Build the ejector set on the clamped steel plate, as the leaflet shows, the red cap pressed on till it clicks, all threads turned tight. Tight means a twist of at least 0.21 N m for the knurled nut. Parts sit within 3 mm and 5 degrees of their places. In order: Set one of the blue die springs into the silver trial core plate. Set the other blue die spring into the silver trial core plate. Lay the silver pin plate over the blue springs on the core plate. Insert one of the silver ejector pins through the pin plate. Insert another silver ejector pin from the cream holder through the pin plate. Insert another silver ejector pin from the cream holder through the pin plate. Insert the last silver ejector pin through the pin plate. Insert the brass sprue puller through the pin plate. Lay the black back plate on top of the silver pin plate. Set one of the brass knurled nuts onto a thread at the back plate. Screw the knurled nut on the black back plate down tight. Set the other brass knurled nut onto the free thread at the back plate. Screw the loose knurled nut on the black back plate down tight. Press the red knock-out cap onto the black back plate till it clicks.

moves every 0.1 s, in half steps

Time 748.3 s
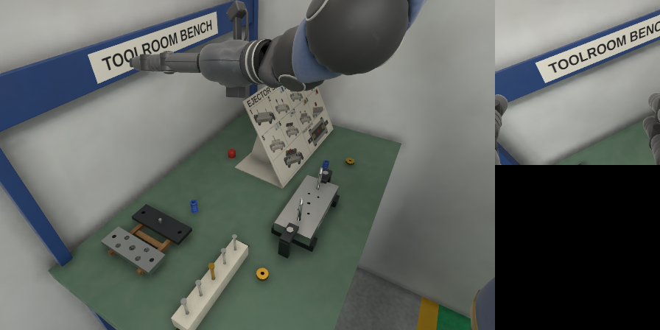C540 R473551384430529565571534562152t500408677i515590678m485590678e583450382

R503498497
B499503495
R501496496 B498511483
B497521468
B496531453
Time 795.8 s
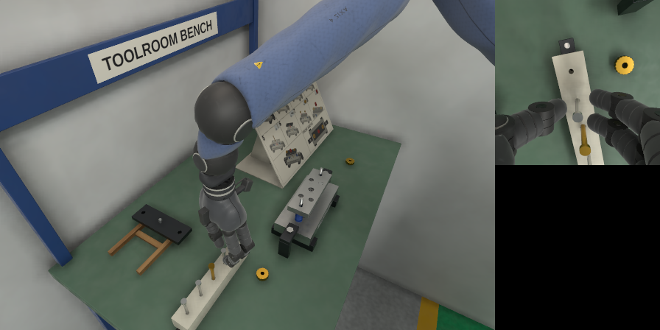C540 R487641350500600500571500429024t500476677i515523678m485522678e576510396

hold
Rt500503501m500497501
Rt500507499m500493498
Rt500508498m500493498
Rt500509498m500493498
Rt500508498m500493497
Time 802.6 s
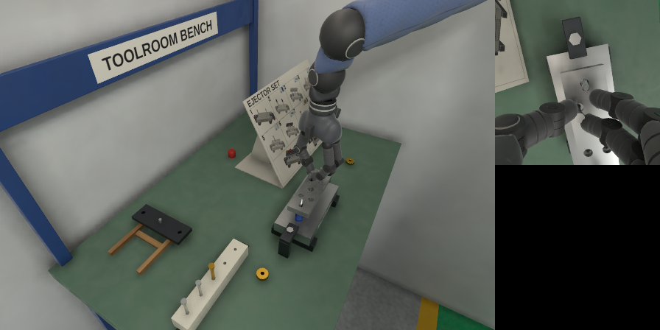C540 R544629404502600500571499429007t500489675i515523678m485515676e644506417

hold
R500500498
hold
hold
Rt500504499m500494498
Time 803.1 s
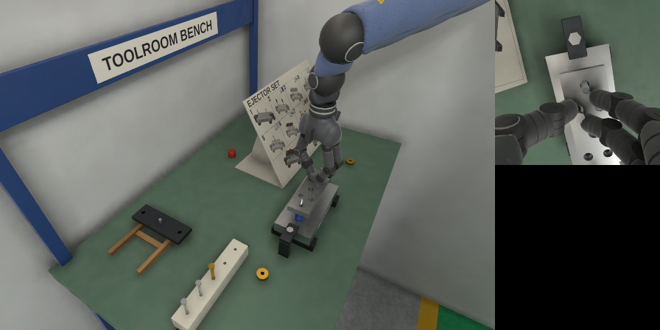C540 R544630404502600500571499429007t500489675i515523678m485515676e644506418

Rt500501499m500498499
Rt500499500i500501500m500501500
R498492498t500498500i500503500m500502500
R499476496t500497500i500504500m500503500
R497458493t500496500i500504500m500504500
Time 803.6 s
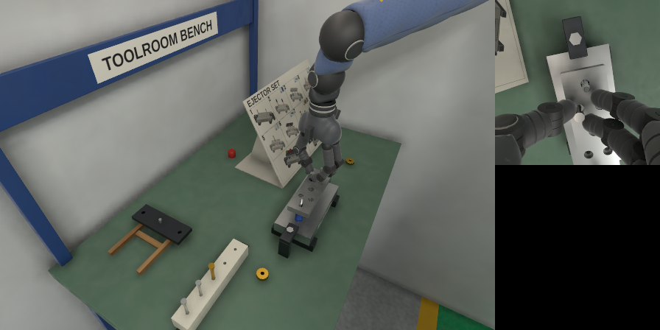C540 R543628404501600500571499429012t500486675i515525678m485517676e644505417

R479448473503500503500t500495500i500501500e493474486
R458450450508500508500t500492501i500497500m500502501e476468480
R444466430515500516500i500496500m500502501e474478486
R438486421521500527500t500495501m500502501e475490492
R438498421523500536500e479496495
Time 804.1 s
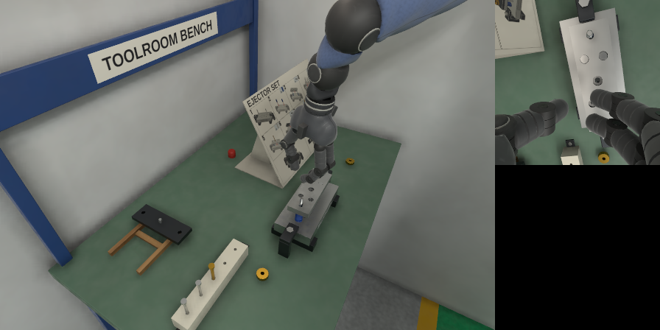C540 R531618391489599511570515430022t500478676i515523678m485521677e638498413

R438502419523498542500e472500496
R438504419520498541500t500499500m500501501e462506498
R436504420514498538500e447506497
R434504420504498528500e438506492
R432504419497498516500e429506486
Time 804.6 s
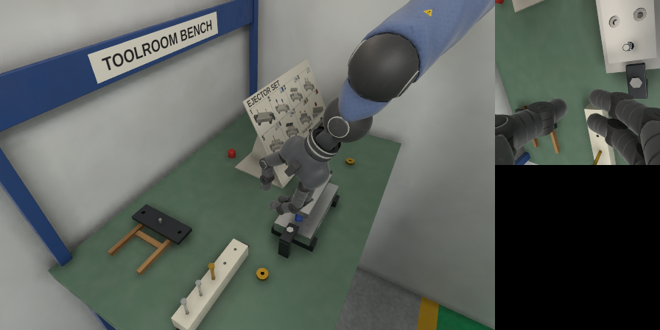C540 R513619370458587525560547435024t500476676i515523678m485522678e623496409

R429502423490498500500e422504481
R430500425483496486500e418500474
R429500425479498473500e405498465
R429502425478498462500e390504453
R427504424478498458500e378510442
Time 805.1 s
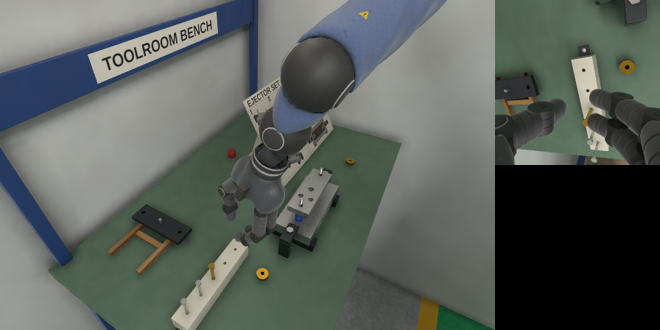C540 R495621351470595512566530431024t500476676i515523678m485522678e595494398

R426504426482500461500e373514433
R432514426488500469500e380522430
R441524434493500478500e395528438
R461530454496500489500
R481530475
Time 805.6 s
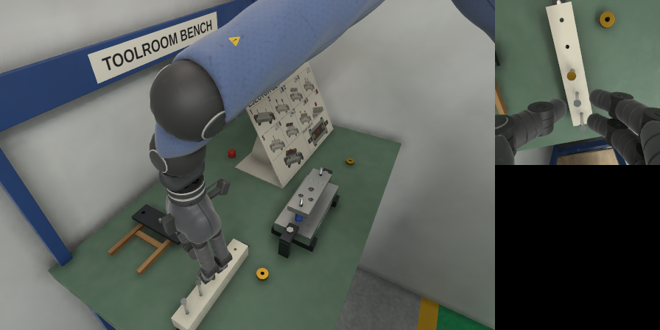C540 R477626331500600500571500429024t500476676i515523678m485522678e566499381

R496520491
hold
hold
R499498496
R499498496
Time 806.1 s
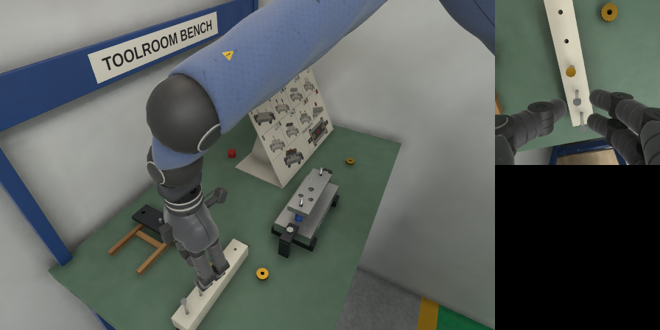C540 R476629330500600500571500429024t500476676i515523678m485522678e564501380

hold
R500506498
R500520498
R500532498
R500538498
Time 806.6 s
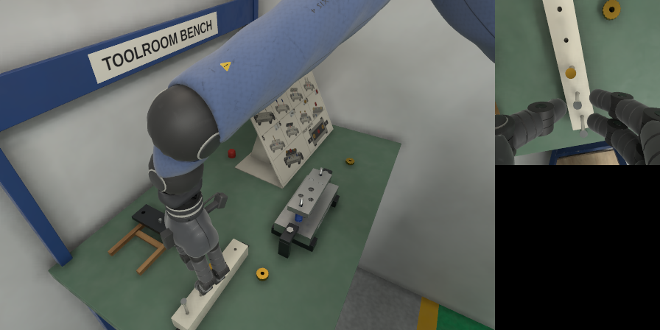C540 R476634330500600500571500429024t500476676i515523678m485522678e563504381

R500536498
R501528496
R501516496
hold
hold
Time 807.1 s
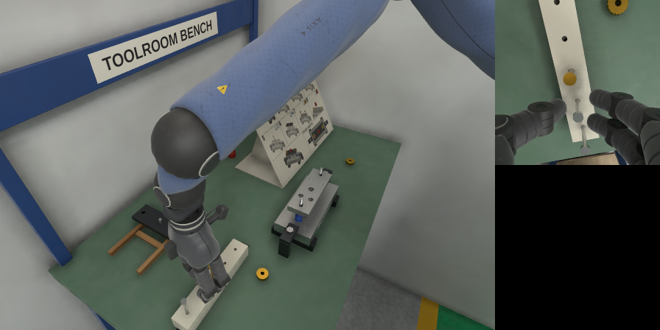C540 R476640330500600500571500429024t500476676i515523678m485522678e561508382

hold
Rt500507499m500493498
hold
Rt500507499m500493498
Rt500507498m500493497
Rt500507498m500493497
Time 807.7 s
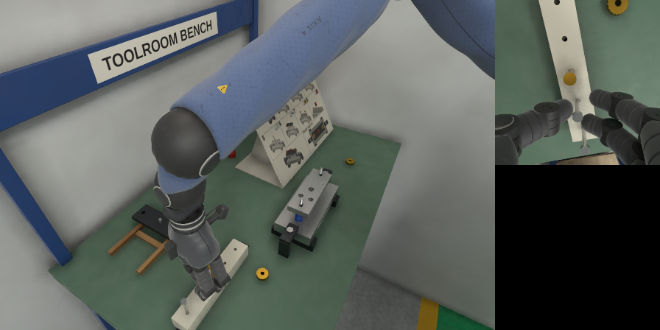C540 R476640330500600500571500429012t500484675i515523678m485514676e561508382

Rt500507498m500493497
Rt500506499m500493497
hold
hold
hold
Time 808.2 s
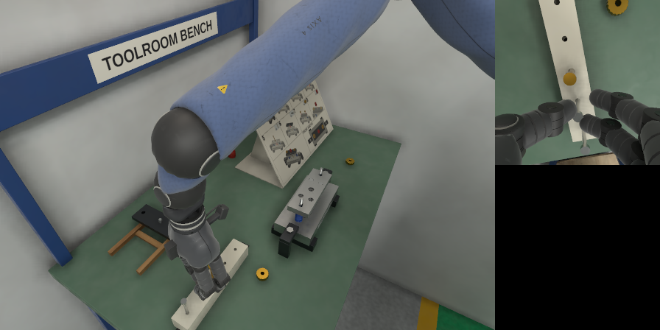C540 R476640330500600500571500429008t500488675i515523678m485513675e561508382

R501480496
R501462496e508478492
R500452498
R502450498
R513444505
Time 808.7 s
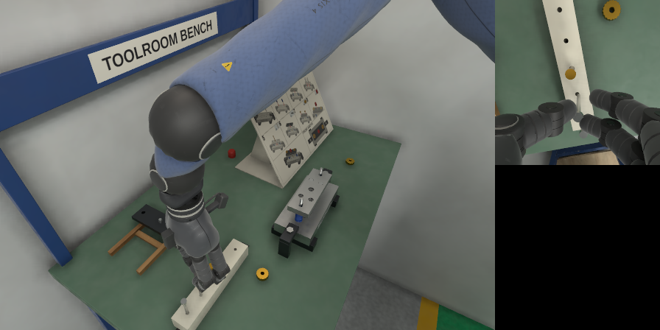C540 R476631330499600500571500429008t500488675i515523678m485513675e564502381

R528442512500500498500
R552446524e555466520
R571452532e572468534
R582458539e581474542
R585464541e583480543
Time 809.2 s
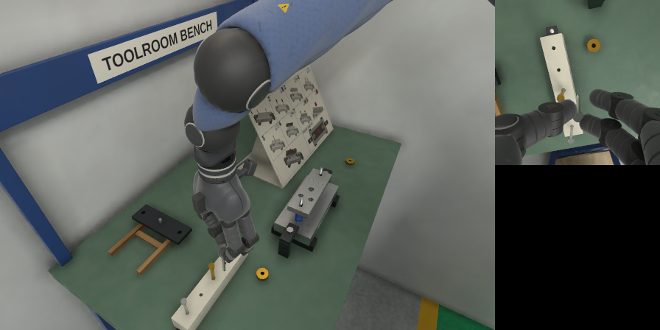C540 R491618338499600500571500429008t500488675i515523678m485513675e582493388

R586468539e584484539
R586472539e586486537
R586472539e588488536
R585470541e591490534
R585470541e594494531
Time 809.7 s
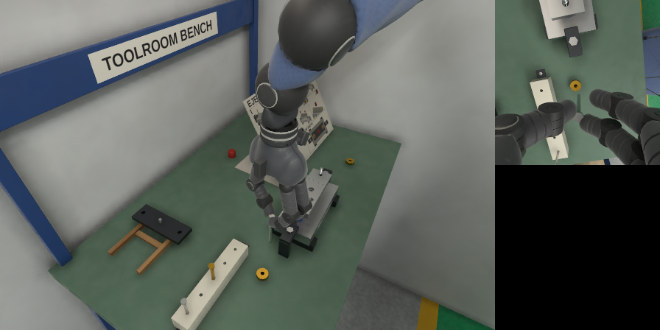C540 R513611349499600500571500429008t500488675i515523678m485513675e608488399

R586470539e596496527
R586472539e597498525
R586474539e597502524
R584482539e593510523
R576494537e585516523
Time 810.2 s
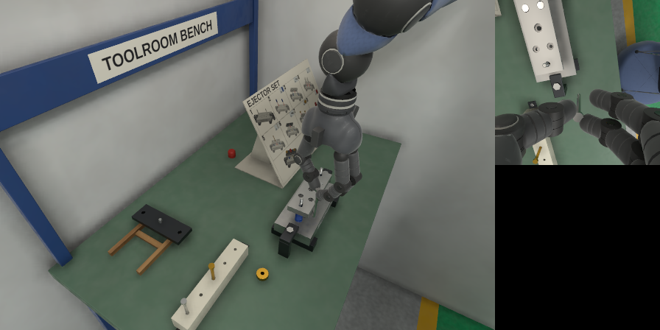C540 R539603362499600500571500429008t500488675i515523678m485513675e636488406

R554510526e555518518
R530522513
R510516502
hold
hold
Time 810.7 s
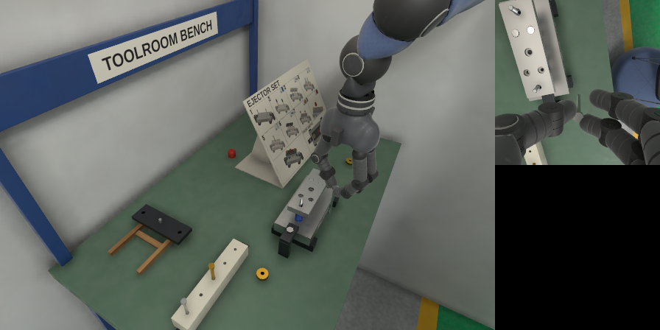C540 R547607367500600500571500429008t500488675i515523678m485513675e643491409

hold
R495498513502500500500
R486498534
R478498553504500501500
R476500564506500501500e497506503
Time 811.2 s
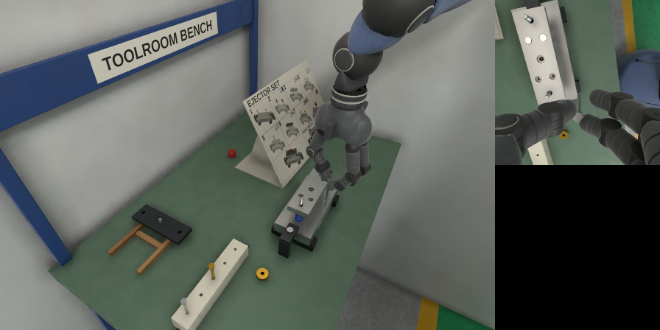C540 R545607374500600501571501429008t500488675i515523678m485513675e643492409

R477510556506500501500e493508505
R483520541506500501500
R491524523
R498522508
R500520500
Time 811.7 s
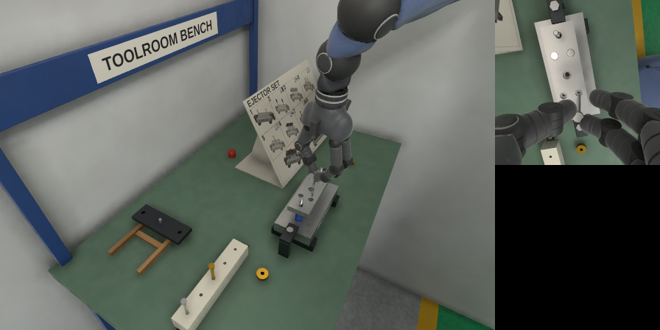C540 R541612385500600504571503430008t500488675i515523678m485513675e641495411

R501518496502500500500
hold
R501500496
hold
hold
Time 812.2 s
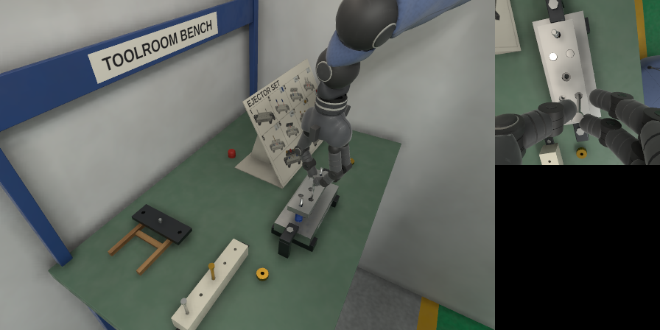C540 R541615385500600505571504430008t500488675i515523678m485513675e640497412

R498500498
R498504498
R500506498
R500506498
hold
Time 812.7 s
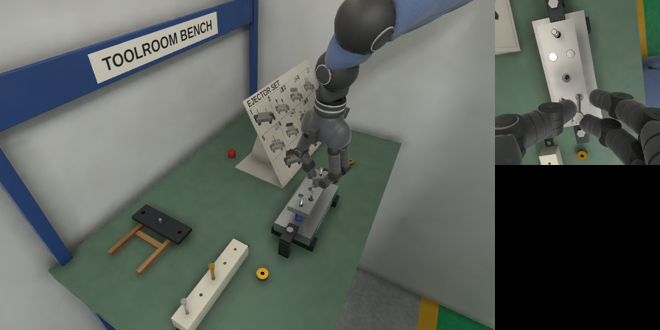C540 R541617385499600505571504430008t500488675i515523678m485513675e639497412

hold
hold
R501514496
R501532496e492516508
R500540498e490520510
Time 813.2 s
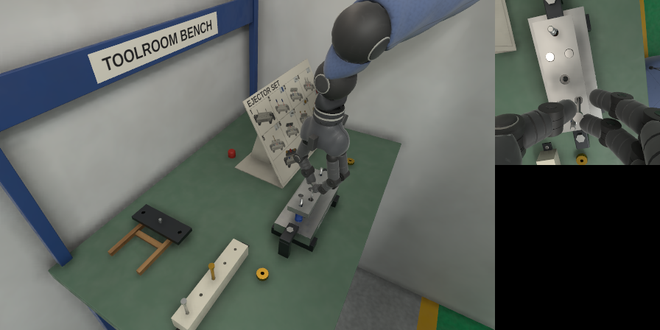C540 R541622385500600505571504430008t500488675i515523678m485513675e638499413

R500536498e491522512
R501528496
R501518496
R501514496
R501512496
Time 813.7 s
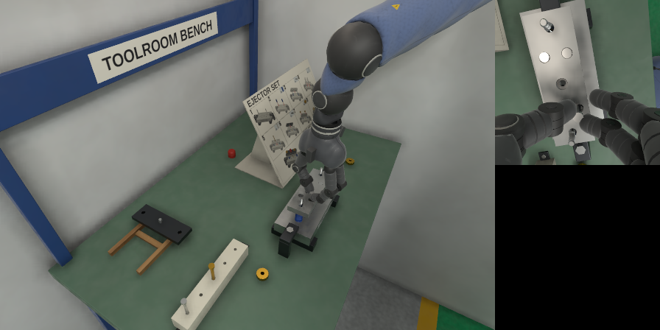C540 R541629385500600505571504430008t500488675i515523678m485513675e635503415

R500506498
R500500498
hold
hold
Rt500502499m500496499
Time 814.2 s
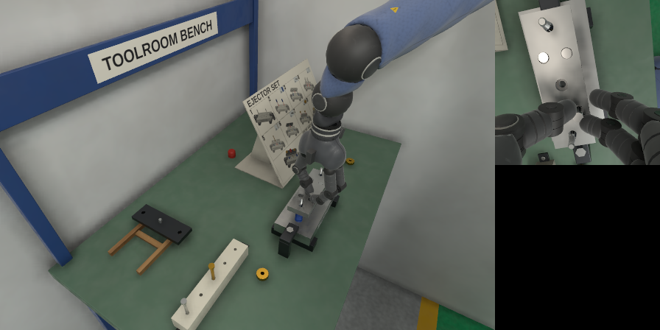C540 R541630385499600505571504430008t500487675i515523678m485513675e635503415

Rt500499500m500499500
Rt500498500i500502500m500501500
R501494496t500497500i500503500m500503500
R501474496t500497500i500505500m500504500
R495454493i500502500
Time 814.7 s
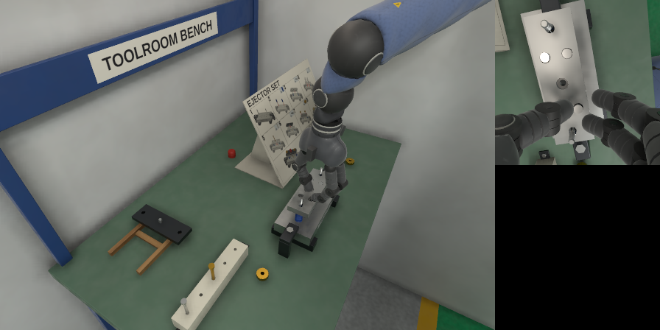C540 R541627385499600505571504430016t500484676i515526678m485517676e636503415

R472446471503500505500t500494500i500498500m500503501e490470481
R446452447508500512500t500494501i500496500m500503502e466466476
R431470432514500521500t500495501m500503502e459478481
R429488425519500533500t500497501m500503502e458488487
R427500424519500543500m500502501e456496488
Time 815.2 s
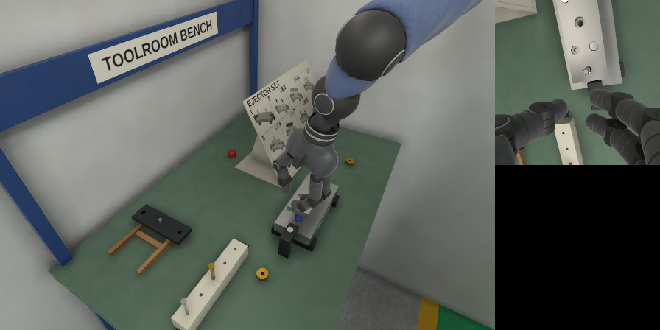C540 R524619369480596517568526431022t500477677i515523678m485521678e627495409

R427502424516498547500
R427504422510498539500t500499500m500501500
R423504422503498531500e429512486
R421504423495496515500e425508477
R420502425488496497500
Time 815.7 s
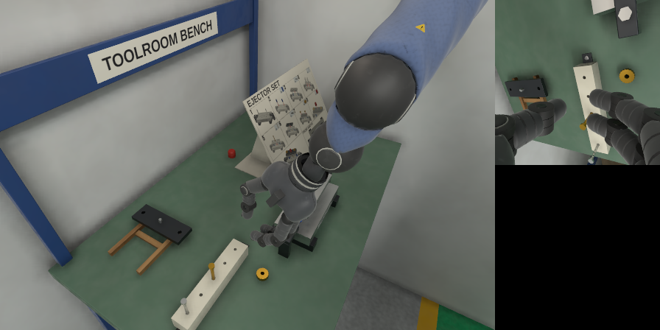C540 R502620349456588520560545434024t500476677i515523678m485522678e606494402

R417500429482498480500
R416502428479498467500e399510455
R414502426481498457500e383508437
R416504426483498455500e370532432
R419514429488500462500
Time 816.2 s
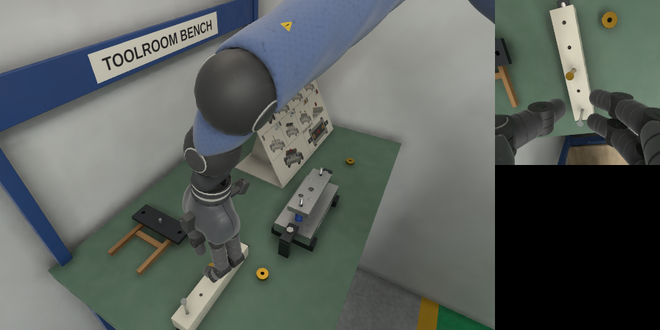C540 R479622329490599503570509429024t500476677i515522678m485522678e575497386

R430524435492500474500
R453530453495500485500
R475532472
R492520488
hold
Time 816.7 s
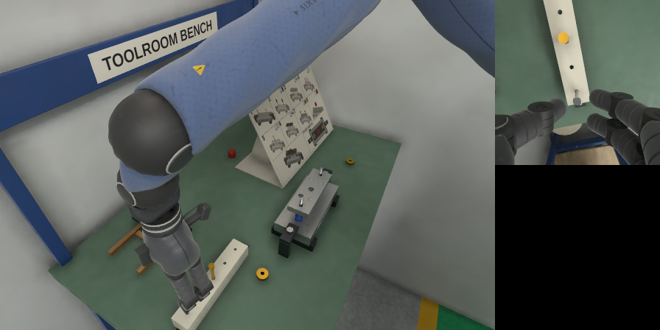C540 R470629320501600500571500429024t500476677i515522678m485522678e557505375

hold
hold
hold
hold
R500514498
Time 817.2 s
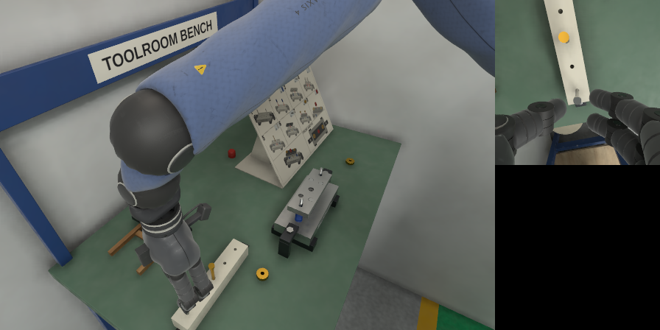C540 R470629320500600500571500429024t500476677i515522678m485522678e557505375

R502528498
R502538498
R500540498
R500534498e487520501
R500522498
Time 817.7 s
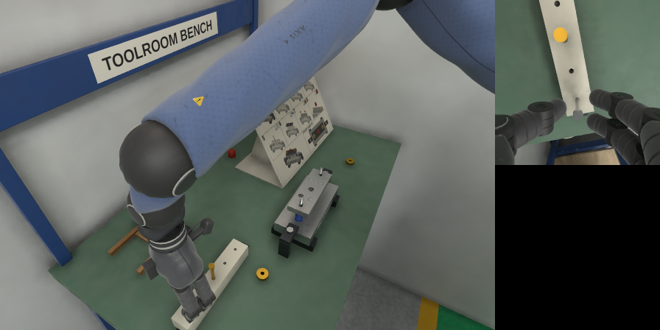C540 R470640321500600500571500429024t500476677i515522678m485522678e554511376

R501508496
R501502496
hold
hold
Rt500508499m500493498
hold
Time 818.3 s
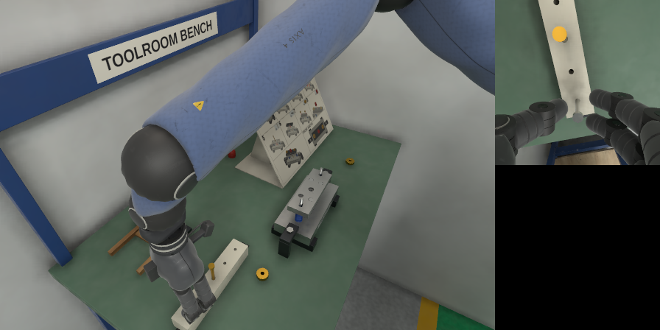C540 R470641321500600500571500429019t500480676i515522678m485519677e554511376

Rt500508498m500493498
Rt500508498m500493498
Rt500507498m500493497
Rt500507498m500493497
Rt500507498
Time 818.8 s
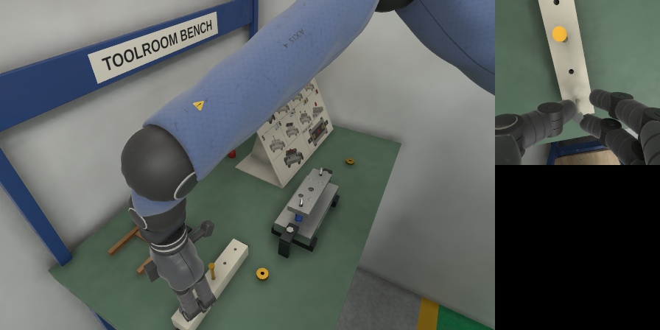C540 R470641321500600500571500429008t500488675i515522678m485514676e554511376

hold
hold
R500480498m500493497
R500462498
R500452498m500492497
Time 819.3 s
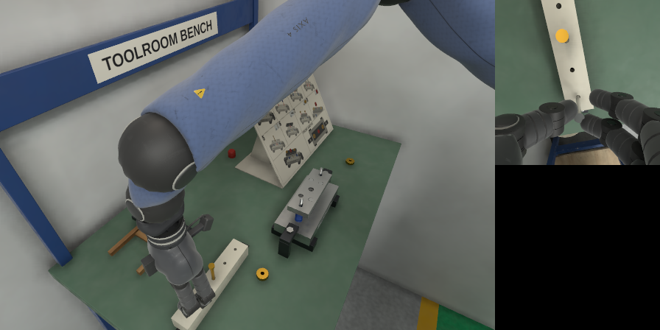C540 R470635321500600500571500429007t500489675i515522678m485514676e555509376

R502448498
R507442506
R512436519
R526438541e545464518
R538442560e559462527
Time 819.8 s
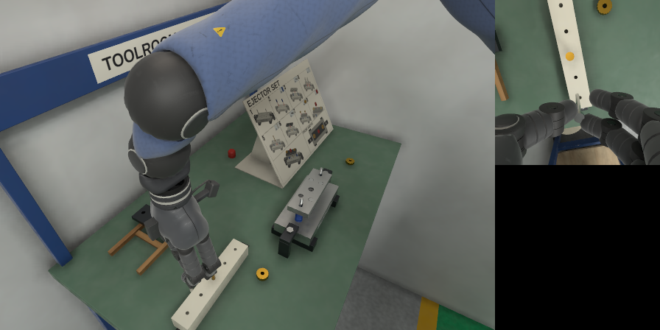C540 R474619328500600500571500429007t500489675i515522678m485514676e564500378

R544450569
R547458576
R548466578
R548472578e566486537
R548474578e564486533
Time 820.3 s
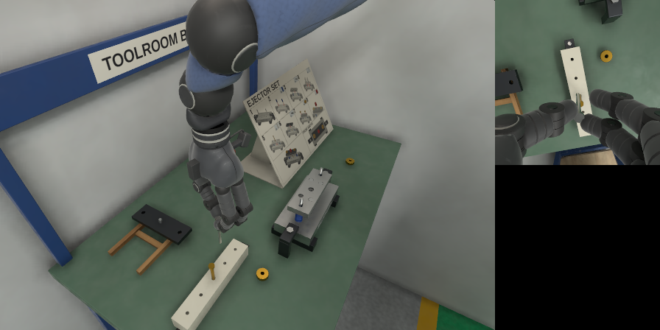C540 R488610350500600500571500429007t500489675i515522678m485514676e584493390

R548474578e566490533
R550474581e566494533
R550474581e565496531
R550478579e563496528
R550482579e562498526
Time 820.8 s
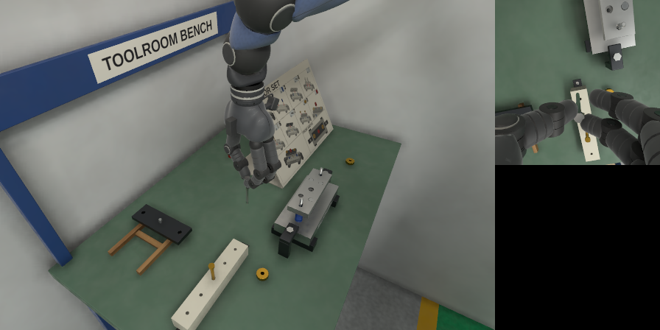C540 R502604373500600500571500429007t500489675i515522678m485514676e603491399

R549488576e558504525
R544500571e550510525
R530514550e528514521
R517522524
R505516505
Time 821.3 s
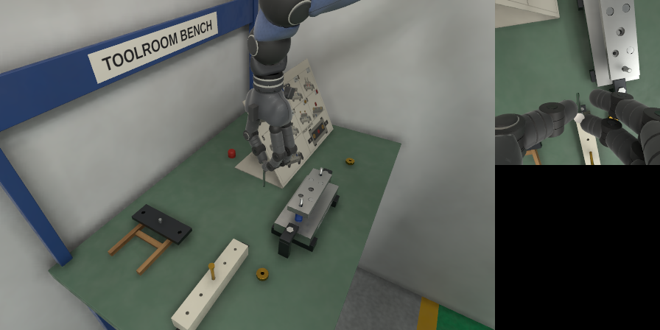C540 R510607388500600500571500429007t500489675i515522678m485514676e615493405

hold
R501496496
hold
hold
R500498498
